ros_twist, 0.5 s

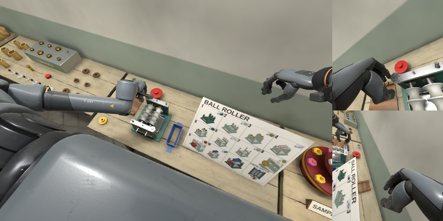R 521 -215 1148, 0 -1 -100, 78 62 0, 21, tips 17 28 123, 25 66 125, 6 65 125, -13 40 67. L 466 301 944, 1 1 -100, -95 -30 -1, 30, tips 17 -23 123, 26 -70 124, 6 -70 124, -13 -40 66. Base. Head 22 60. Camera 112 25 1546, 46 18 -87, 37 -93 0

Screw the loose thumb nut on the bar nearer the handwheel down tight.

right_twist: {linear: {x: 0.000, y: 0.001, z: 0.000}, angular: {x: 0.00, y: 0.00, z: 0.00}}
right_gripper: {position: 0.021}
right_thumb: {thumb_x: 0.000, thumb_y: 0.000, thumb_z: 0.000}
right_index: {index_x: 0.000, index_y: 0.000, index_z: 0.000}
right_middle: {middle_x: 0.000, middle_y: 0.000, middle_z: 0.000}
right_ring: {ring_x: 0.000, ring_y: 0.000, ring_z: 0.000}
left_twist: {linear: {x: 0.011, y: -0.031, z: 0.000}, angular: {x: 0.00, y: 0.00, z: -0.12}}
left_gripper: {position: 0.031}
left_thumb: {thumb_x: 0.000, thumb_y: 0.001, thumb_z: 0.002}
left_index: {index_x: 0.000, index_y: 0.000, index_z: 0.000}
left_middle: {middle_x: 0.000, middle_y: 0.000, middle_z: 0.000}
left_ring: {ring_x: 0.000, ring_y: 0.000, ring_z: 0.000}
cmd_vel: {linear: {x: 0.000, y: 0.000}, angular: {z: 0.000}}
head: {pan: 0.00, tilt: 0.00}
